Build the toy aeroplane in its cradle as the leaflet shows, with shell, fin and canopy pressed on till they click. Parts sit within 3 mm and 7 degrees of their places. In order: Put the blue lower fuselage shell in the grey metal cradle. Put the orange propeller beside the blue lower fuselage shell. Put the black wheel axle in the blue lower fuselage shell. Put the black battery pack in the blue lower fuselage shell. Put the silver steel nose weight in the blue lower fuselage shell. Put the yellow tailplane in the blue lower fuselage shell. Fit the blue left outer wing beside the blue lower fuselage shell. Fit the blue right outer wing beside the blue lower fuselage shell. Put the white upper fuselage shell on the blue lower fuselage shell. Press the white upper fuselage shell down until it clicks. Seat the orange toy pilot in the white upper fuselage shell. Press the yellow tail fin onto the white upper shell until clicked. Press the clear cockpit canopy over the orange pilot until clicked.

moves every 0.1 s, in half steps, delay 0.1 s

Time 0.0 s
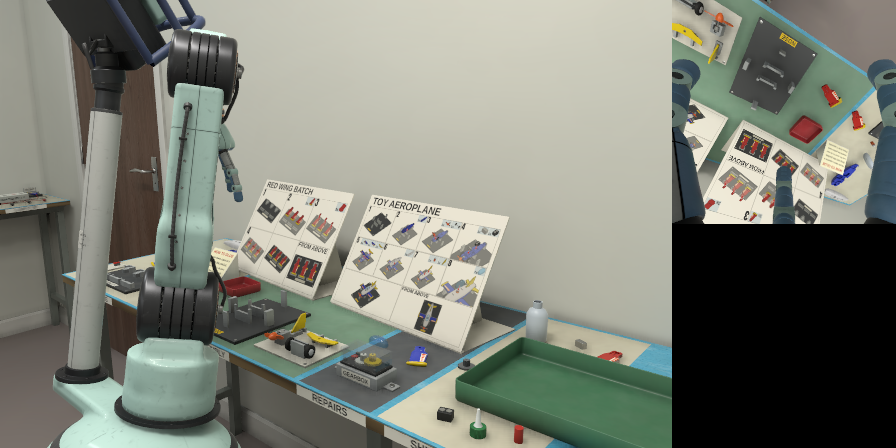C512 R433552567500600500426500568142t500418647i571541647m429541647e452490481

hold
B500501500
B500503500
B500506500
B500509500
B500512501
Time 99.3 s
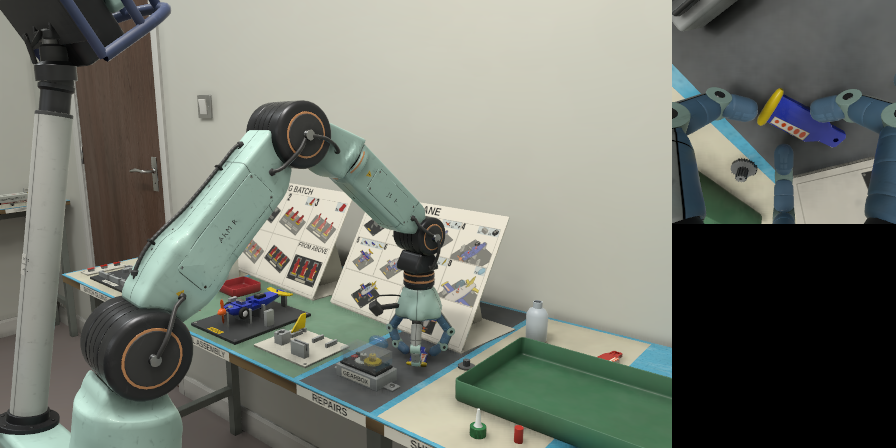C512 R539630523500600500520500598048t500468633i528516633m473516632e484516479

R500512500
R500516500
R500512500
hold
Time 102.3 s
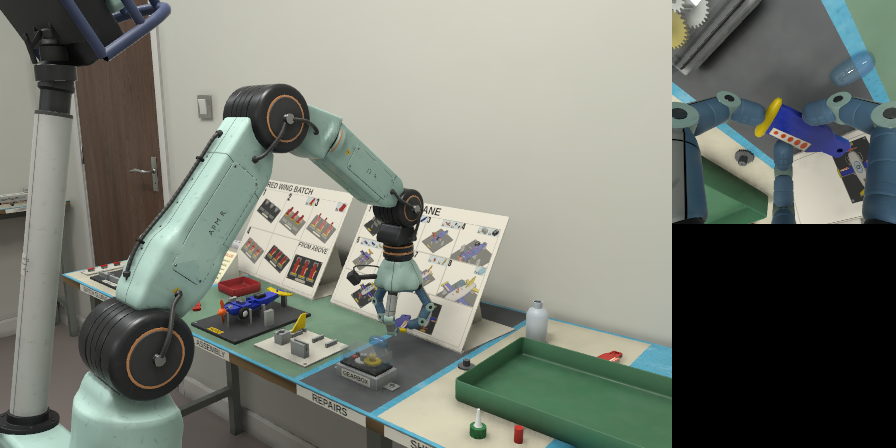C512 R527617531501600500540500592034t500475632i522512632m478512632e476510477

R415496556502550502500m504499498
R413496558502552502500
R413496558500550502500i495499498
R413496558500550502500t500501500
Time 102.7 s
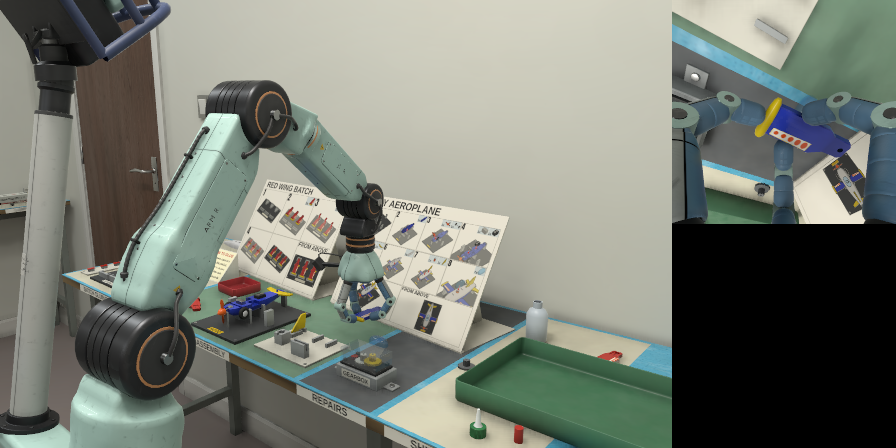C512 R508616543500600500572500569034t500475632i522512632m478512632e469508480

R413496556502550502500
R413496556502550502500
R413496558502550500500
R413496558502550500500
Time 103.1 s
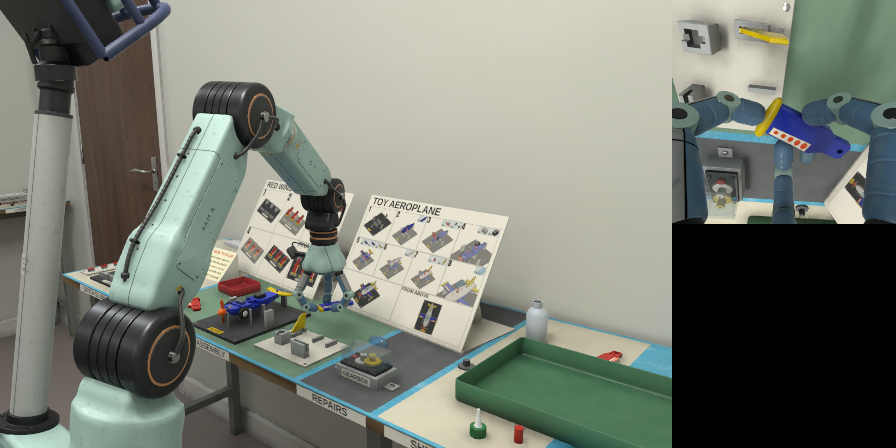C512 R489615556500600500593500538035t500474632i522512632m478512632e463508484

R415496556502550502500
R413496556502552502500
R413494556502550502500
R413494558502550502500m505500498
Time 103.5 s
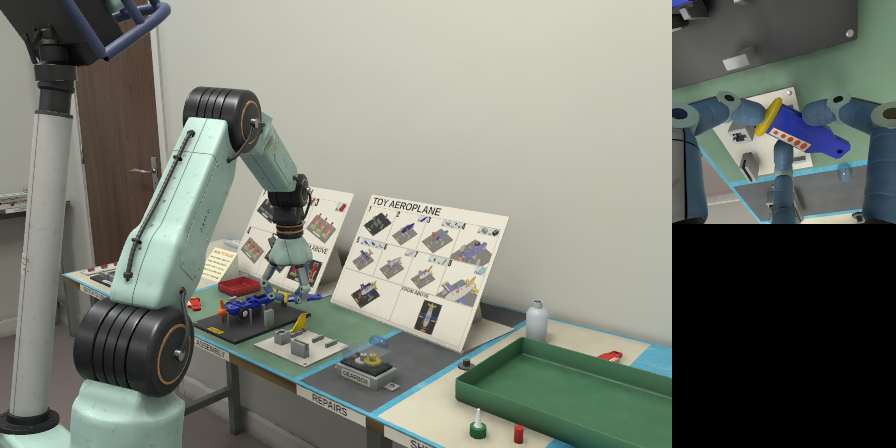C512 R470614568500600501600500500035t500474632i522512632m478512632e456510490

R415496558502550500500
R413496558502550500500
R413496558502550502500m504499498
R418498554502552502500
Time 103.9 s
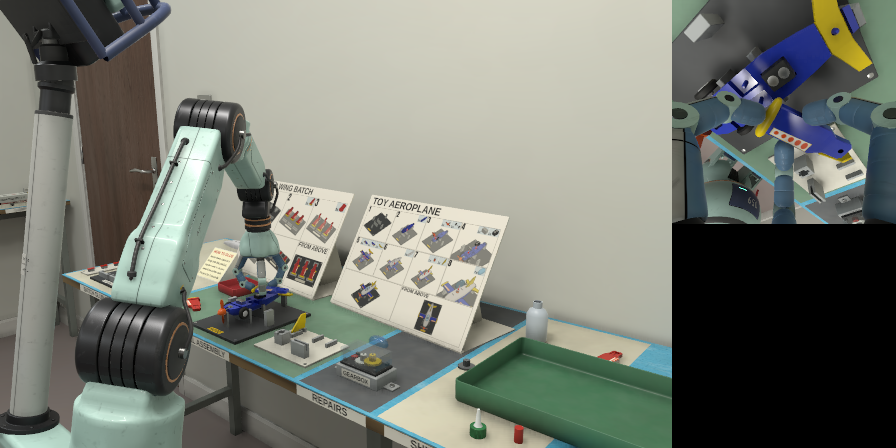C512 R451613581501600502593500464034t500475632i522513632m478513632e449515498

R422498551502552500500
R434502543500542500500
R446510534500528500500
R469522521502512500500
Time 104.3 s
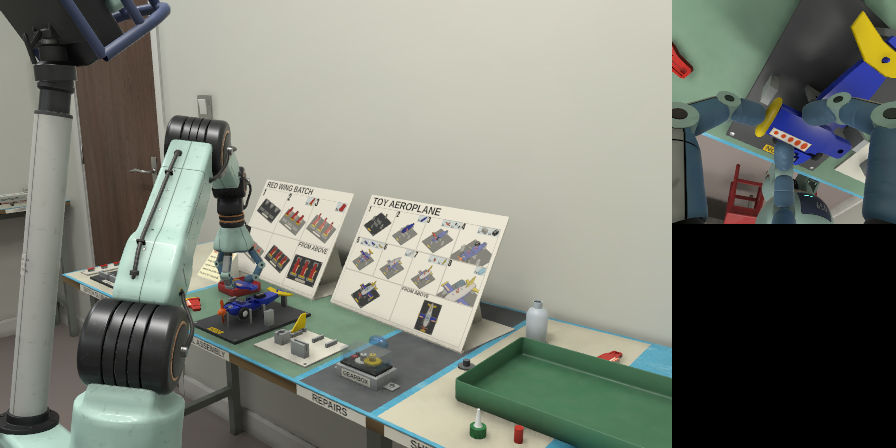C512 R435613591501600501575500434034t500475632i522513632m478512632e442522506

R490528510
R498520502
hold
R500500500
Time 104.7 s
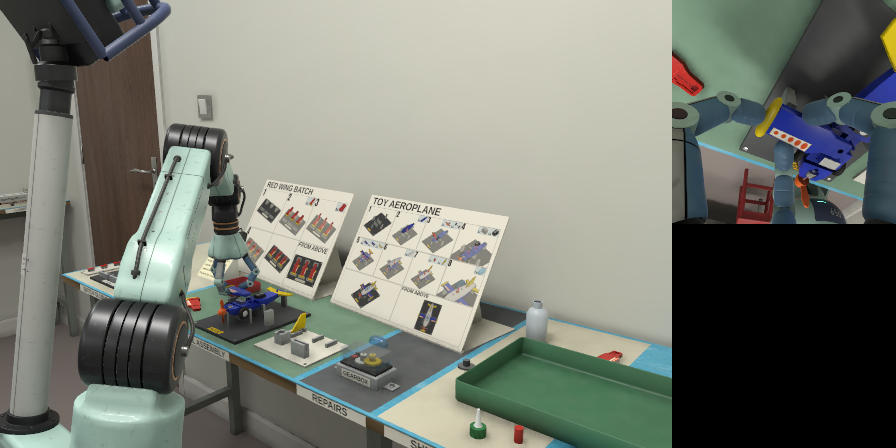C512 R432618593502600502573500432034t500475632i522513632m478512632e440526509

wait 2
R500502500502500502500
R500504500504500502500
R500506498
R500510500
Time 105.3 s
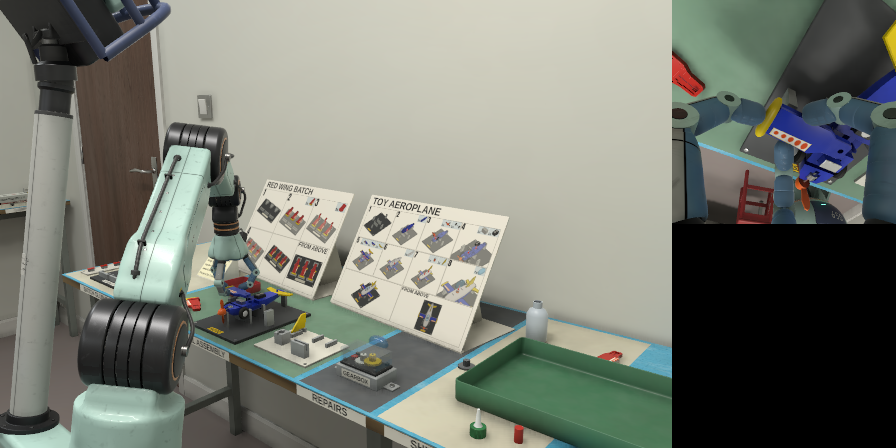C512 R432618593501600504573502432034t500475632i522513632m478512632e440525509

R500514500
R500516500
R500510500
R500504500
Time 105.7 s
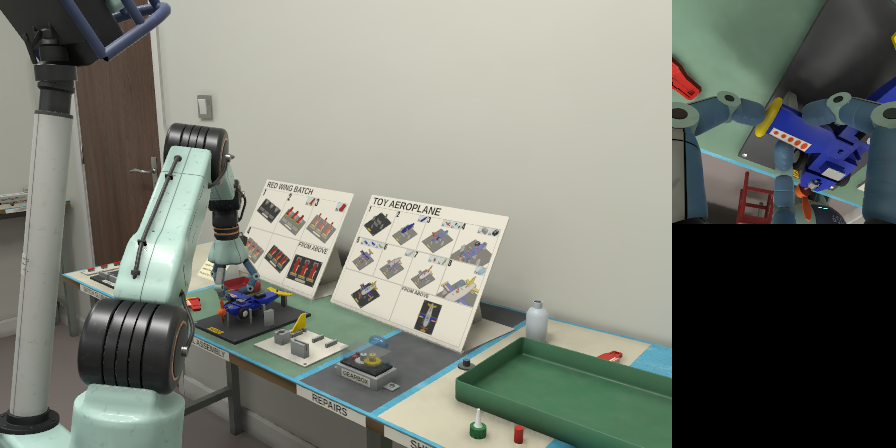C512 R432621593500600504574502432034t500475632i522513632m478512632e440526510

hold
hold
Ri496499498m503499499
Rt500501500i499500500m501500500
Rt500499500i501501500m499501500
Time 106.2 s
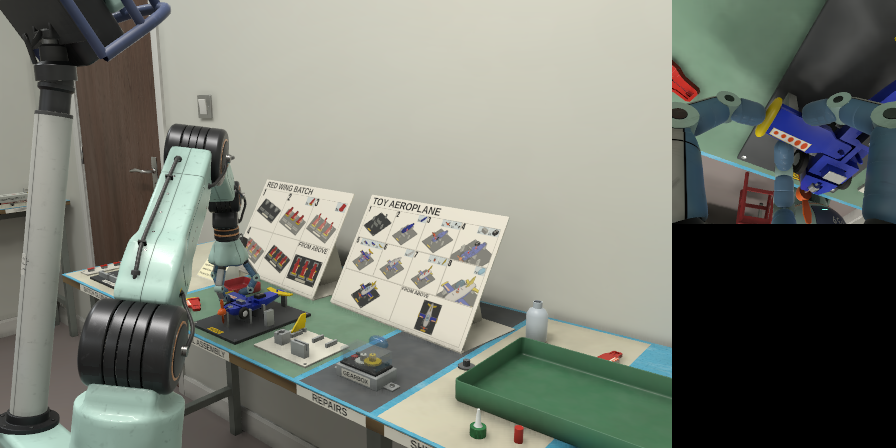C512 R432621593500600504574502432035t500475632i522513632m478512632e440526510

Rt500496500i503502500m497502500
Rt500494501i504503500m496503500
Rt500495500i505503500m495503500
Ri503502500
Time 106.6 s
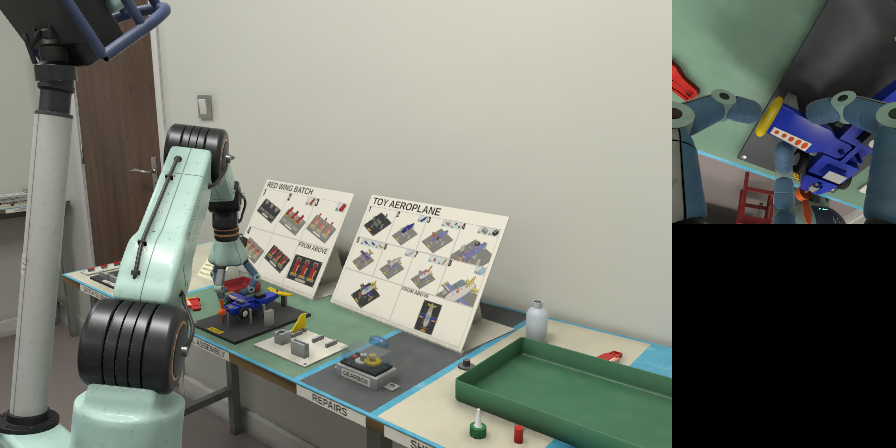C512 R432621593500600504574502432043t500470633i525515632m475515632e440526510

hold
hold
hold
R500484500
R500466500500498500500
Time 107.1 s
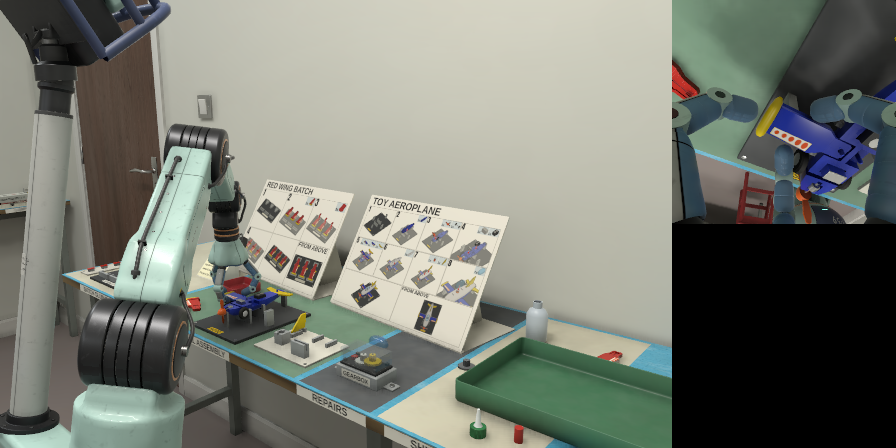C512 R432621592501600504574502432048t500468632i527516632m472516632e440526510

R500454500500488500500
R500452500500476500500
R500454500500460500500
R500456500500448500500
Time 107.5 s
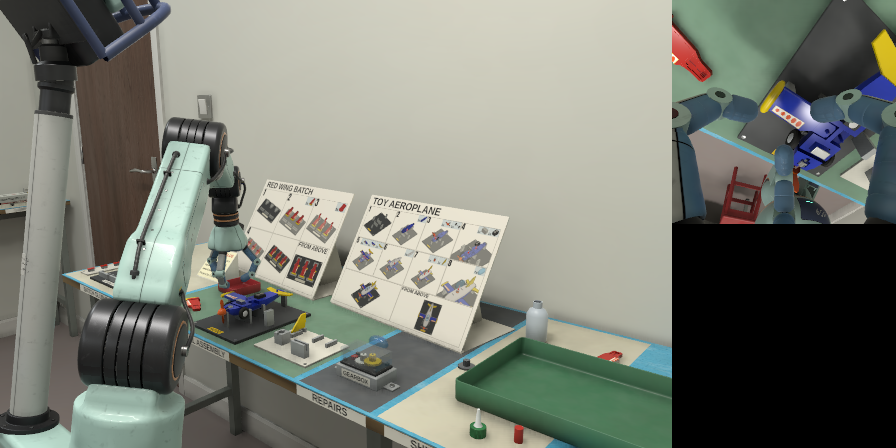C512 R432611593500600504582502442048t500468632i527516632m472516632e440523507

R500454500500442500500
R500454500498442500500
R500456500500448500500
R500464500500458500500
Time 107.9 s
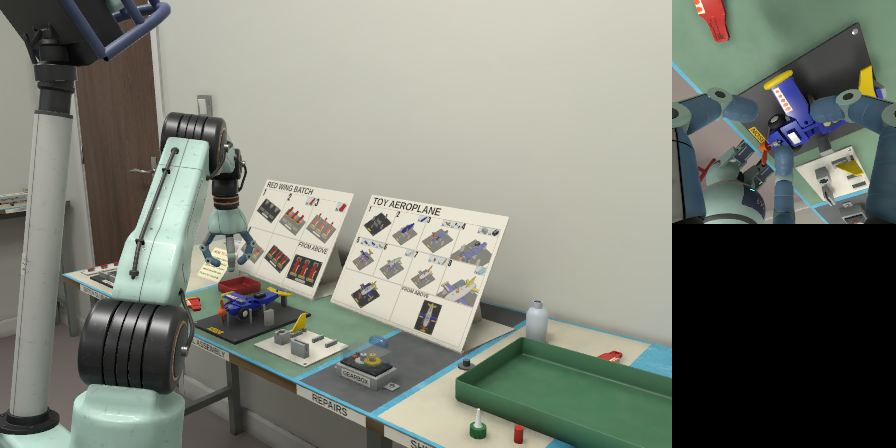C512 R432601593498600504598502482048t500468632i527516632m472516632e440521505

R500472500500468500500
R500482500498478500500
R500490500500488500500
R500498500500496500500
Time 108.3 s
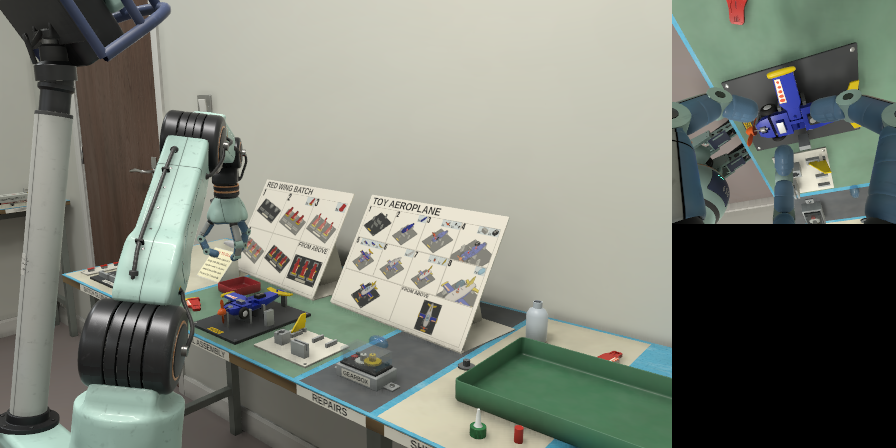C512 R432596593498600503600502504048t500468632i527516632m472516632e440520505

hold
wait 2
B500502500
B501505500
R498500500 B502508500
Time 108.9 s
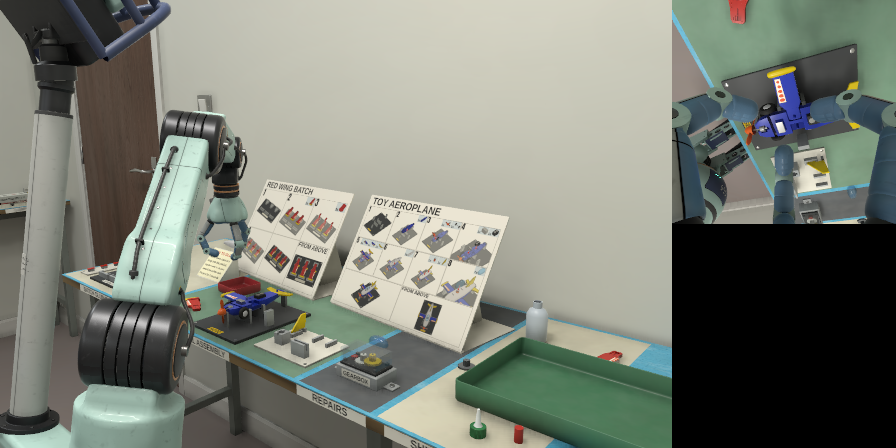C512 R432596593498600503600502504048t500468632i527516632m472516632e440520505

B502510500
B502512500
B503514500
B503517500
